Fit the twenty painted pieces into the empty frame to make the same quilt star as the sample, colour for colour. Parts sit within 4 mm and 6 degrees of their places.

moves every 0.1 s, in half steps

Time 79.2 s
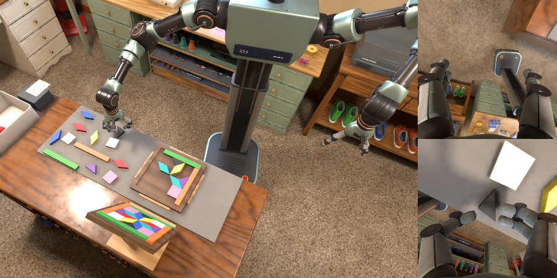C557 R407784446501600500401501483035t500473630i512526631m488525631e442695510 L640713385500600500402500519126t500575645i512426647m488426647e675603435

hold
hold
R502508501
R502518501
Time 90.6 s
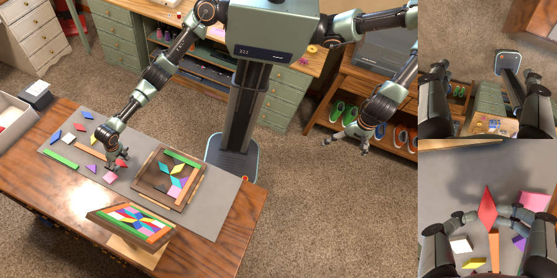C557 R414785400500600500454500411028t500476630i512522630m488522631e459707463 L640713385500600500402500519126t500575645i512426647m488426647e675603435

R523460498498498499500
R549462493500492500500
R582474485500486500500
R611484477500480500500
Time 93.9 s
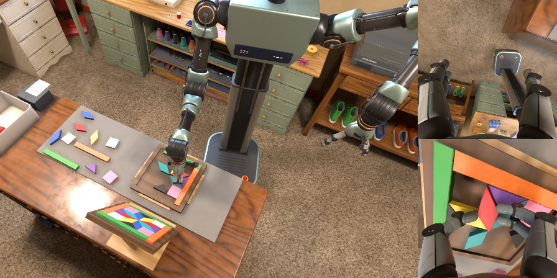C557 R484784385500600500495500400028t500476630i512521631m488522631e499726464 L641713385500600500402500519126t500575645i512426647m488426647e675603435

R499502502
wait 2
Rt500502499i500499499m500499499
R501500503t500499500i500499500m500499500
Rt500498500i500502500m500502500
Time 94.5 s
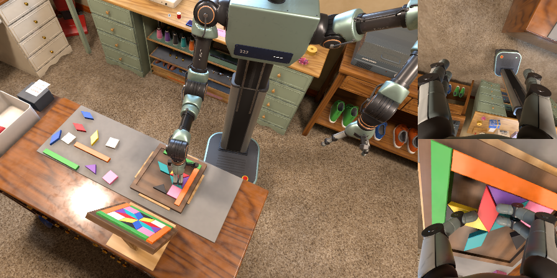C557 R484785385500600500495500400029t500476630i512521631m488522631e499726464 L641713385500600500402500519126t500575645i512426647m488426647e675603435

Rt500497500i500503500m500503500
R499496502t500496500i500505500m500505500
R499494502t500492500i500509500m500510500
R499484502i500508500
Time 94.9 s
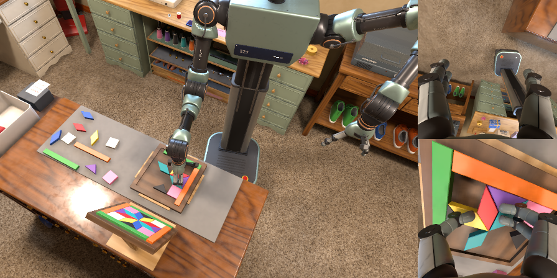C557 R484785385500600500495500400038t500472630i512526631m488526631e499726464 L641713385500600500402500519126t500575645i512426647m488426647e675603435

R495476504
R477478514500502500500m500502500
R450482528500506500500
R418490545500508500500
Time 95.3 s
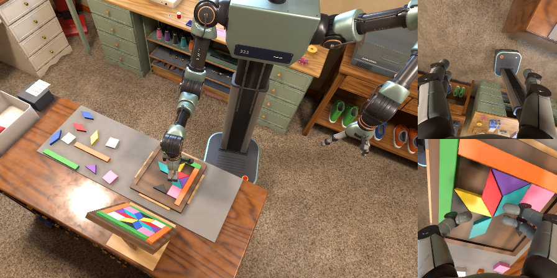C557 R478780388499600500493500400048t500467630i512532631m488532631e495726466 L641713384500600500402500519126t500575645i512426647m488426647e675603435

R390496559501508498500
R374498565499510497500
R375498564498510499500
R377498565500510500500
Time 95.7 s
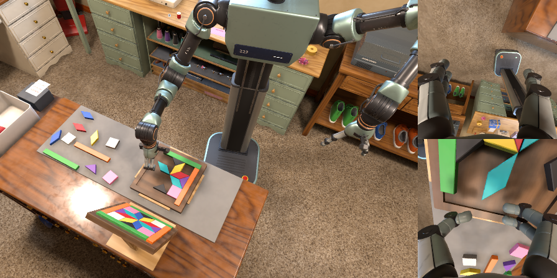C557 R453780401500600500486500401048t500467630i512532631m488532631e474723478 L640713385500600500402500519126t500575645i512426647m488426647e675603435

R378498563500510500500
R377498565500510500500
R377498565500510500500
R377498565500510500500
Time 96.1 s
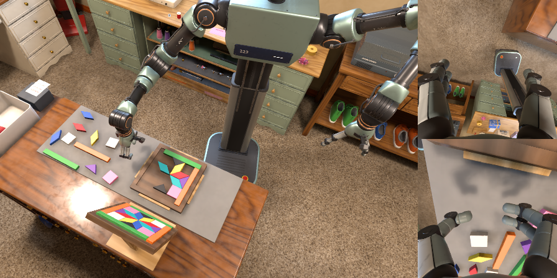C557 R423780416501600500477500403048t500467630i512532631m488532631e456713488 L640713385500600500402500519126t500575645i512426647m488426647e675603435

R381502563499510502500
R393510558499510502500
R417516547500508500500
R442514532
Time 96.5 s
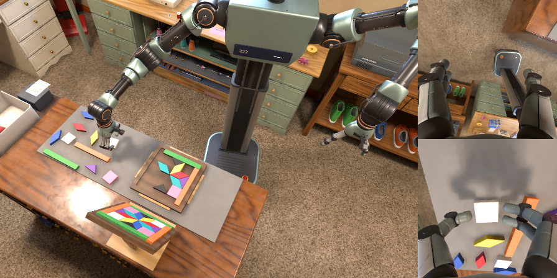C557 R403782427501600500471500404048t500467630i512532631m488532631e448705490 L640713385500600500402500519126t500575645i512426647m488426647e675603435

R474508515499502502500
R491502506
R500498504
hold
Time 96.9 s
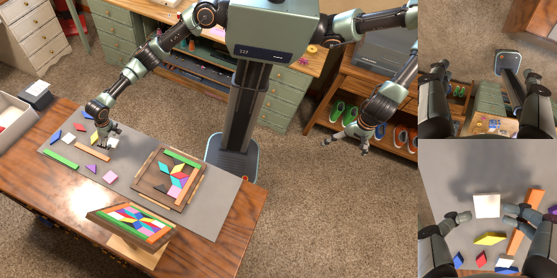C557 R399784428500600500470500404048t500467630i512532631m488532631e448705489 L640713385500600500402500519126t500575645i512426647m488426647e675603435

hold
hold
hold
R503498499
hold
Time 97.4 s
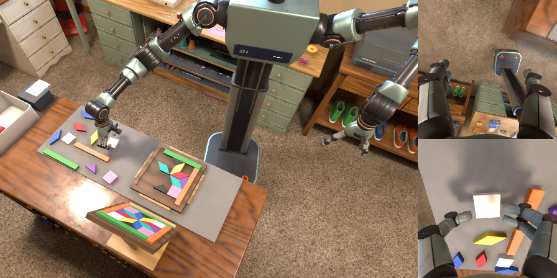C557 R399784428500600500471500404048t500467630i512532631m488532631e448705489 L640713385500600500402500519126t500575645i512426647m488426647e675603435

hold
R503498502
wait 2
R502508501
R502518501
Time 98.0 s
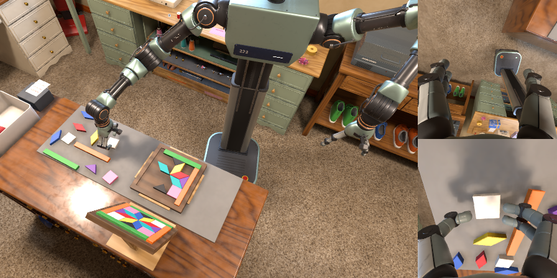C557 R400785428500600500470500404048t500467630i512532631m488532631e448705488 L640713385500600500402500519126t500575645i512426647m488426647e675603435

R502518501
R501514503
R501510503
R502506504
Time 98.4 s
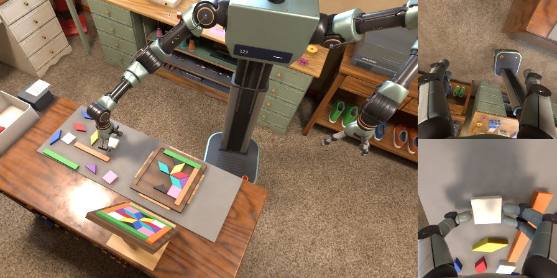C557 R400788428500600500470500404048t500467630i512532631m488532631e449706486 L640713385500600500402500519126t500575645i512426647m488426647e675603435

R502502501
hold
hold
hold
Rt500505500i500495500m500495500
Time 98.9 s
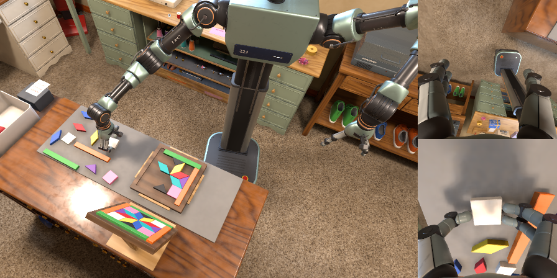C557 R400789428500600500471500404048t500467630i512532631m488532631e450706486 L640713385500600500402500519126t500575645i512426647m488426647e675603435

hold
Rt500504500i500495500m500495500
Ri500499500m500499500
Rt500504498i500499499m500498499
hold
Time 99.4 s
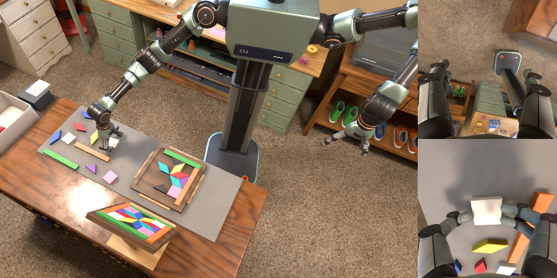C557 R400789428500600500471500404042t500470630i512529631m488529631e450706486 L640713385500600500402500519126t500575645i512426647m488426647e675603435

R501494503t500505498i500498499
R501486503
R502474501t500504499
R503466502
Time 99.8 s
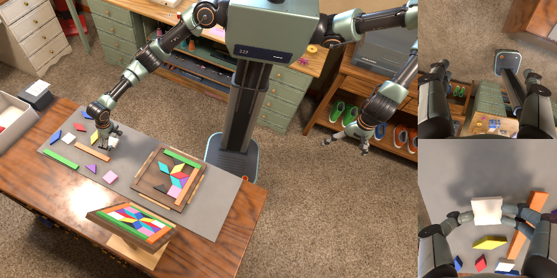C557 R400786428500600500471500404042t500470630i512529631m488529631e449706487 L640713385500600500402500519126t500575645i512426647m488426647e675603435

R513460498
R534458491500502500500
R562466480500504500500
R594480467501504498500
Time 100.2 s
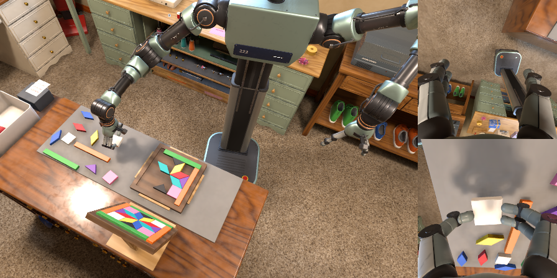C557 R407779426500600500469499405042t500470630i512529631m488529631e448705493 L640713385500600500402500519126t500575645i512426647m488426647e675603435

R614490458501504498500
R619494456500506500500
R619498456500506500500
R619500456500506500500
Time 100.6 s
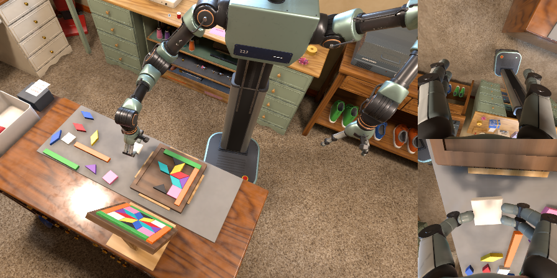C557 R432778416500600500466500406042t500470630i512529631m488529631e457714492 L640713385500600500402500519126t500575645i512426647m488426647e675603435

R616498457500506500500
R618498458501506498500
R616498457501504498500
R619498456500504500500
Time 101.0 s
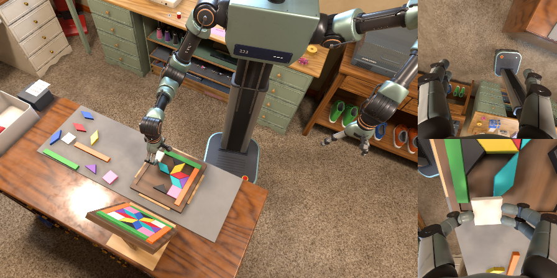C557 R460778405500600500461500408042t500470630i512529631m488529631e474725484 L640713385500600500402500519126t500575645i512426647m488426647e675603435

R617498455500506500500
R616500457500506500500
R610504460500506500500
R596510468
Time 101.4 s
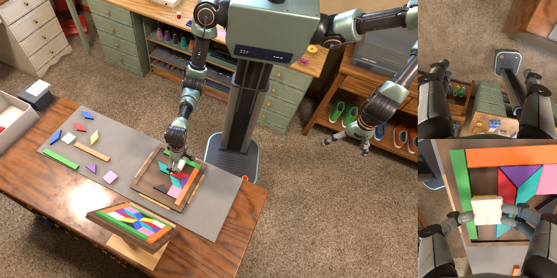C557 R484779396500600501457500410042t500470630i512529631m488529631e497730474 L641713385500600500402500519126t500575645i512426647m488426647e675603435

R570512475498502499500
R539508487498502499500
R517504496
hold
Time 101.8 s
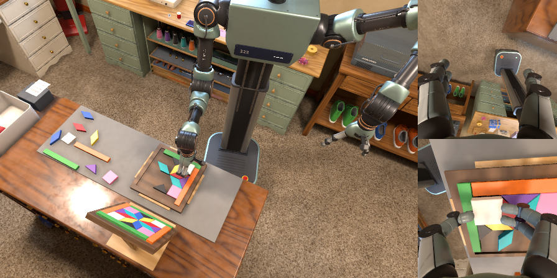C557 R493780392500600500456500410042t500470630i512529631m488529631e507729471 L641713385500600500402500519126t500575645i512426647m488426647e675603435

R499500502
hold
hold
hold
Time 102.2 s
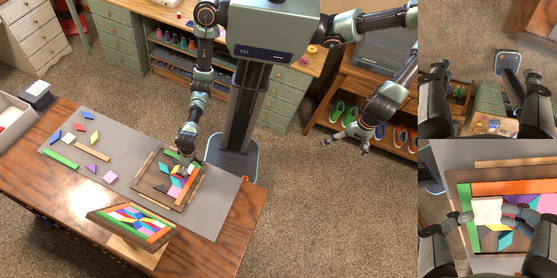C557 R493780392500600500456500410042t500470630i512529631m488529631e507729471 L641713385500600500402500519126t500575645i512426647m488426647e675603435

hold
R498498503
R497498505
hold
hold
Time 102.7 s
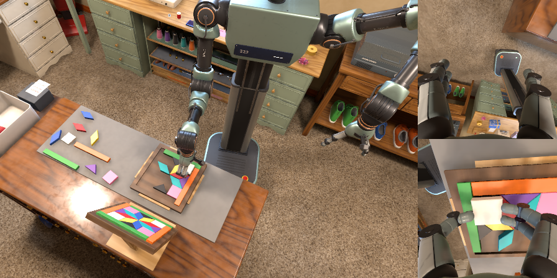C557 R492780393500600500456500410042t500470630i512529631m488529631e506729471 L641713385500600500402500519126t500575645i512426647m488426647e675603435

hold
R499504502
R498510503
R500512504
R500514504
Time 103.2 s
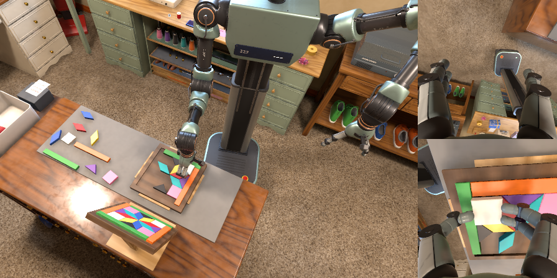C557 R492782393500600500456500410042t500470630i512529631m488529631e506730471 L641713385500600500402500519126t500575645i512426647m488426647e675603435

R499512502
R499510502
hold
hold
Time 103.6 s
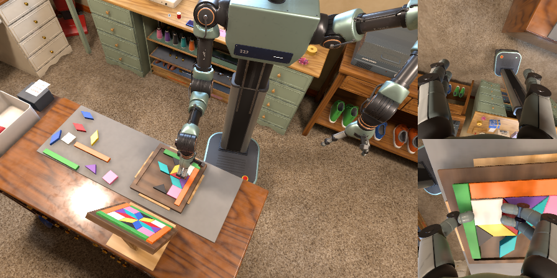C557 R492785393500600500456500410042t500470630i512529631m488529631e506730471 L641713385500600500402500519126t500575645i512426647m488426647e675603435

hold
R498500503t500502500i500498500m500498500
R498502503t500499500i500499500m500499500
Rt500498500i500502500m500502500
Rt500497500i500503501m500503501
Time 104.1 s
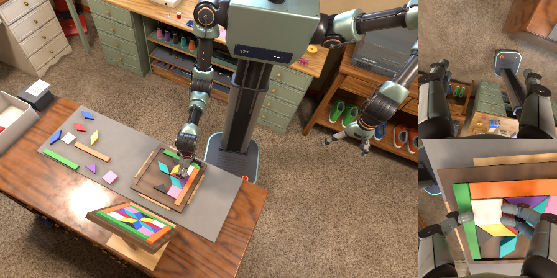C557 R492785393500600500456500410043t500469630i512529631m488529631e506730472 L641713385500600500402500519126t500575645i512426647m488426647e675603435

R499498502
R499494502m500503501
R499484502i500503500
R495472504i500501499m500501499
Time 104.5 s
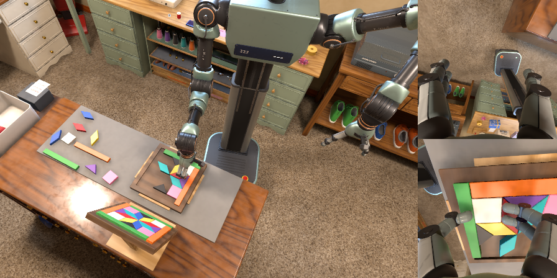C557 R492784393500600500456500410047t500467630i512532632m488532632e506730471 L641713385500600500402500519126t500575645i512426647m488426647e675603435

R478448517500502500500
R454432535
R433452550500502500500
R425484557t500500499
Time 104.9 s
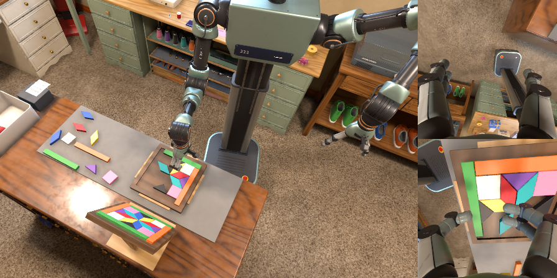C557 R484773399500600500455499411048t500467630i512532631m488532631e498730477 L641713384500600500402500519126t500575645i512426647m488426647e675603435

R441498541
R467500522
R488498509
R500498504
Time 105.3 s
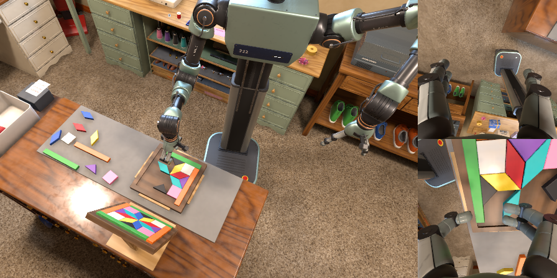C557 R475773405500600500455500411048t500467629i512532631m488532631e488730482 L640713385500600500402500519126t500575645i512426647m488426647e675603435

hold
hold
B501499500
B504491500
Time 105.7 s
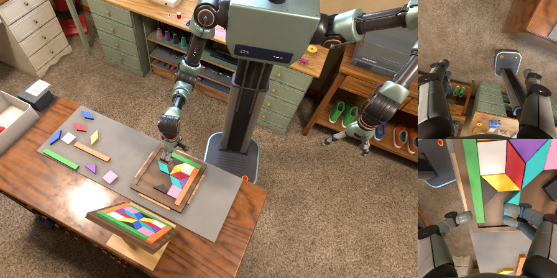C557 R475773405500600500455500411048t500467629i512532631m488532631e488730482 L641713385500600500402500519126t500575645i512426647m488426647e675603435

B509477500
B514465501
B517461501
B515466500
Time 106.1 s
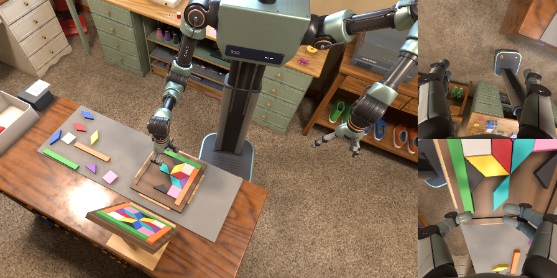C557 R462772402500600500455500411048t500467629i512532631m488532631e474729479 L628713382500600500402500518126t500575645i512426647m488426647e660602432

B509479500
hold
hold
hold
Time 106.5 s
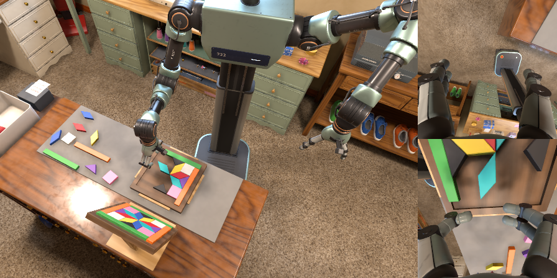C557 R455773401500600500455500411048t500467629i512532631m488532631e469730478 L620713380500600500402500519126t500575645i512426647m488426647e657604431

R506496501
hold
hold
hold
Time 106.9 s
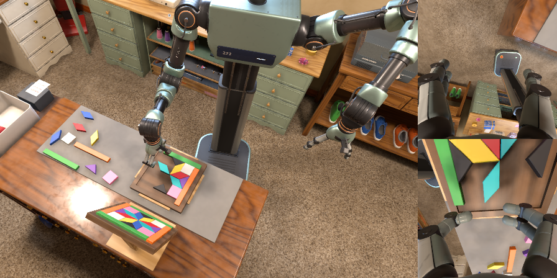C557 R457773401500600500455500411048t500467629i512532631m488532631e469729478 L622713381500600500402500518126t500575645i512426647m488426647e656602431

hold
hold
hold
R477496502t500504500i500495500m500495500
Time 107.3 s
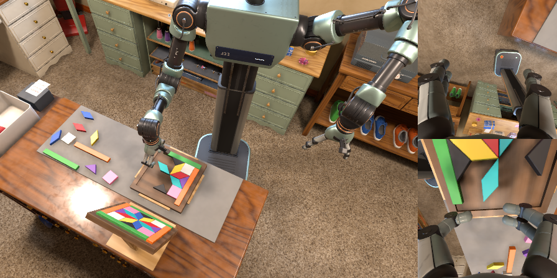C557 R456773401500600500455500411048t500467629i512532631m488532631e469730478 L622713381500600500402500519126t500575645i512426647m488426647e656603431

R438500501
R397502507500502500500i500495500m500495500
R374502513500504500500t500502500i500499500m500499500
R366498522498504499500t500504499i500499499m500499499
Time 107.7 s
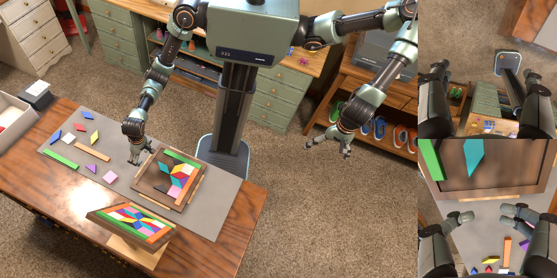C557 R437773402499600501454500411040t500471629i512527631m488527631e454724479 L622713380500600500402500519126t500575645i512426647m488426647e656603431

R377496532t500501500i500499500m500499500
R384496539500502500500t500502499i500498499m500498499
R388496543500504500500t500501500i500498500m500498500
R394496549t500501501
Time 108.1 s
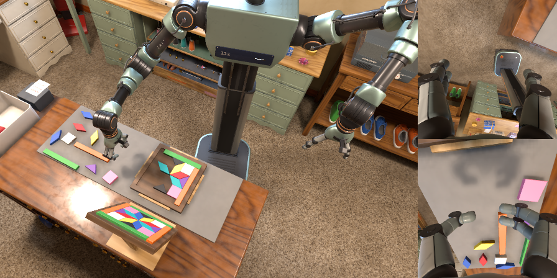C557 R412773409500600500452501412036t500473629i512526630m488526630e436713485 L622713381500600500402500518126t500575645i512426647m488426647e656603431

R395498559499502502500t500501500
R400498565499502502500t500499501i500501501m500501501
R407498574500504500500t500500501i500500501m500500501
R414498581t500500501
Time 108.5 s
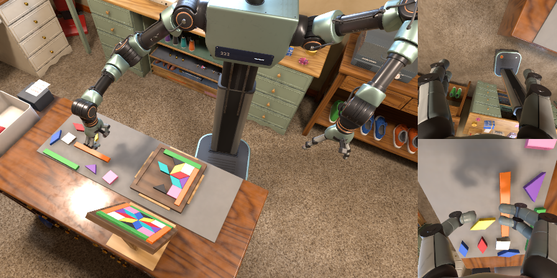C557 R390773423500600500450500413036t500473630i512526631m488526631e426701493 L621713381500600500402500518126t500575645i512426647m488426647e656603431

R419498589499502502500
R426496596499502502500
R429498602500504500500
R434504610500504500500
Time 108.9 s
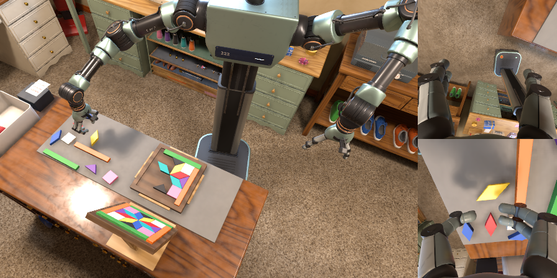C557 R372773443500600500448500414035t500474630i512526631m488526631e418688503 L622713381500600500402500518126t500575645i512426647m488426647e656603431

R442512612
R452532607500502500500
R465548591
R480546563500502500500
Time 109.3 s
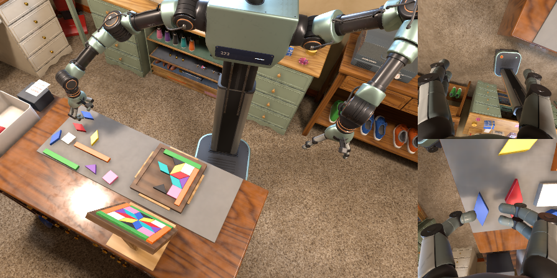C557 R361780465501600500447500415035t500474630i512526631m488526631e417684508 L622713381500600500402500518126t500575645i512426647m488426647e656603431

R491528534
R499512513
hold
hold
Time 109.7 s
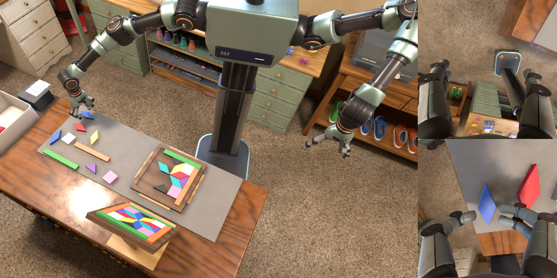C557 R360784469501600500447500415035t500474630i512526631m488526631e419687507 L621713381500600500402500518126t500575645i512426647m488426647e656603431

hold
hold
hold
R501496503
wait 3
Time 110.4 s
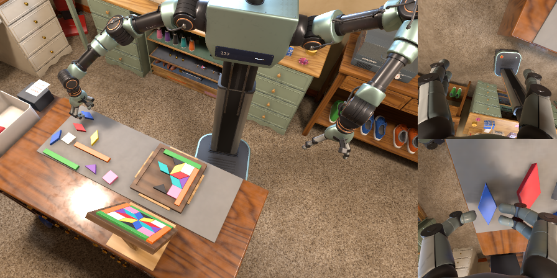C557 R360784470500600500447500415035t500474630i512526631m488526631e419687507 L621713381500600500402500518126t500575645i512426647m488426647e656603431

R502508501
R503518502
R503520502
R501514503
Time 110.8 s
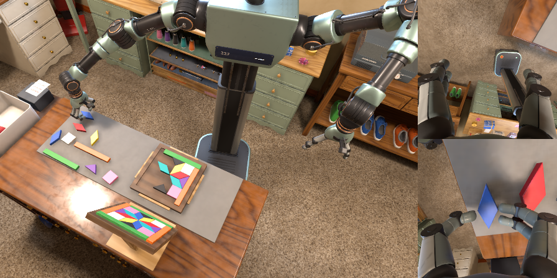C557 R360787470500600500447500415035t500474630i512526631m488526631e420690505 L622713381500600500402500518126t500575645i512426647m488426647e656603431

R502510501
R503506502
R503502502
hold
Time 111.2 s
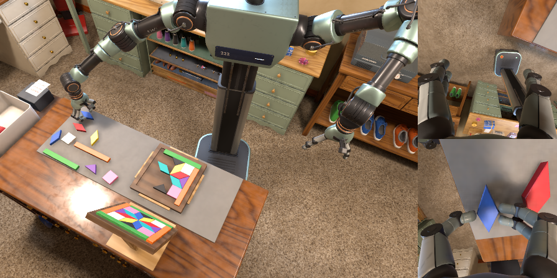C557 R360789470500600500447500415035t500474630i512526631m488526631e421692504 L622713381500600500402500518126t500575645i512426647m488426647e656603431

hold
Rt500504500i500495500m500495500
Rt500505500
Ri500495500m500495500
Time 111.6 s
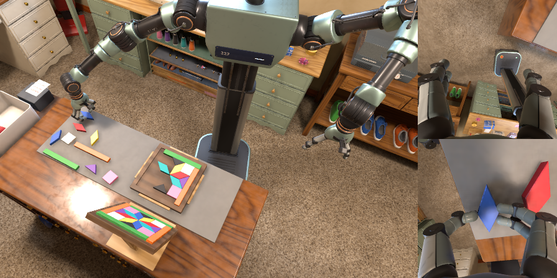C557 R360789470500600500447500415029t500477630i512522631m488522631e421692504 L622713381500600500402500518126t500575645i512426647m488426647e656603431

Rt500498500i500495500m500495500
Rt500499499i500498499m500498499
Rt500501498i500498498m500498498
R502496501t500503498
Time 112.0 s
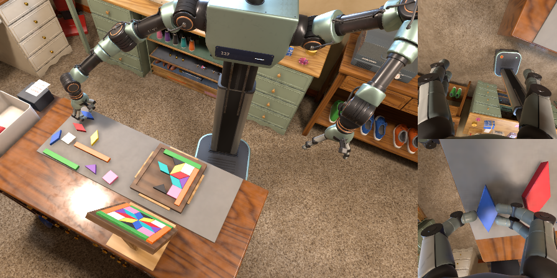C557 R360789470500600500447500415028t500475630i512520631m488520631e421692504 L622713381500600500402500518126t500575645i512426647m488426647e656603431

R502488501t500505498i500498499m500498499
R501480503t500504499
R501470503
R504462498
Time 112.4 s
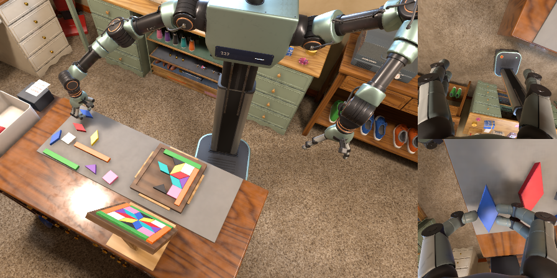C557 R360786470500600500447500415028t500476630i512521631m488521631e419689506 L621713381500600500402500518126t500575645i512426647m488426647e656603431

R519458484500506500500
R539460463500512500500
R570472437500520500500
R591486418500528500500
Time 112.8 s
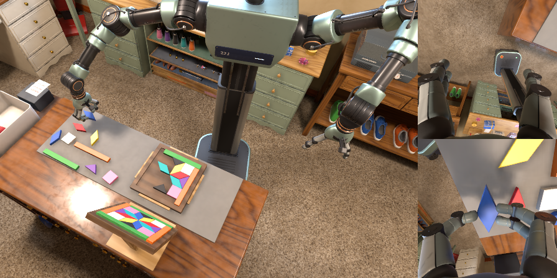C557 R371778459500600500437500422028t500476630i512521631m488521631e416678510 L621713381500600500402500518126t500575645i512426647m488426647e656603431

R601492414500530500500
R603494414498530499500
R606498417498532499500
R605498422500532500500
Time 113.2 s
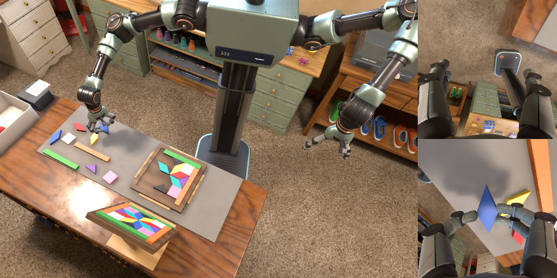C557 R393778440500600500421500439028t500476630i512521631m488521631e419685509 L622713381500600500402500519126t500575645i512426647m488426647e656603431

R610498422500532500500
R609498427498530499500
R613498429498530499500
R613498432500530500500
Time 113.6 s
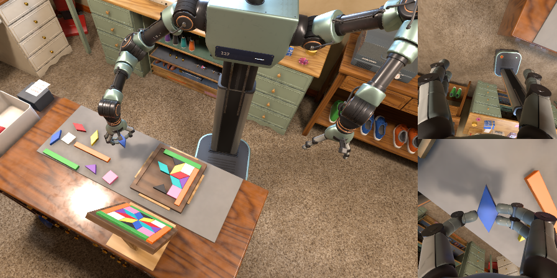C557 R414778426500600500410500455028t500476630i512521631m488521631e430705503 L622713381500600500402500519126t500575645i512426647m488426647e656603431

R616498435500530500500
R616498438500530500500
R621500439500530500500
R623500442500530500500
